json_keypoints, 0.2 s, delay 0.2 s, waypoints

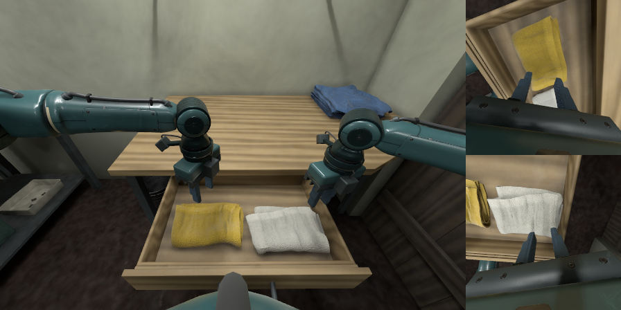R 397 -219 814, 1 4 -100, 29 -96 -4, 29. L 419 78 824, 0 1 -100, 88 -48 -1, 43. Base. Head 0 38. Camera 116 0 1180, 79 0 -62, 0 -100 0
{"right": {"points": [395.9, -224.3, 933.5, 390.2, -196.0, 814.5, 404.3, -242.9, 812.7]}, "left": {"points": [419.5, 76.9, 944.2, 447.0, 62.6, 824.1, 391.7, 93.1, 824.4]}, "base": [0.0, 0.0, 0.000], "head": [0.001, 0.663]}

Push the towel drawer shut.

{"right": {"points": [353.3, -190.1, 936.9, 344.6, -166.8, 817.0, 370.8, -208.2, 817.0]}, "left": {"points": [400.5, 116.8, 959.6, 432.2, 92.4, 839.9, 373.4, 143.8, 839.3]}, "base": [0.4, -0.2, 0.000], "head": [0.002, 0.647]}
